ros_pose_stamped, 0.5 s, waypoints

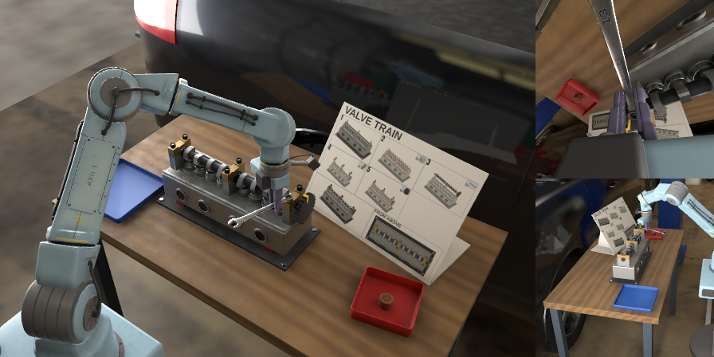R 538 -156 191, -7 -9 -99, 38 92 -11, 12. Base. Camera -223 -666 1030, 63 44 -64, 57 -82 0
pose: {position: {x: 0.5385, y: -0.1559, z: 0.1911}, orientation: {x: -0.198, y: -0.979, z: 0.053, w: 0.024}}
gripper: {position: 0.0116}
base: {forward: 0.0000, left: 0.0000, turn_left: 0.000}

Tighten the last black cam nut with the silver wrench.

pose: {position: {x: 0.5619, y: -0.1274, z: 0.1912}, orientation: {x: -0.438, y: -0.897, z: 0.038, w: 0.032}}
gripper: {position: 0.0001}
base: {forward: 0.0000, left: 0.0001, turn_left: 0.000}
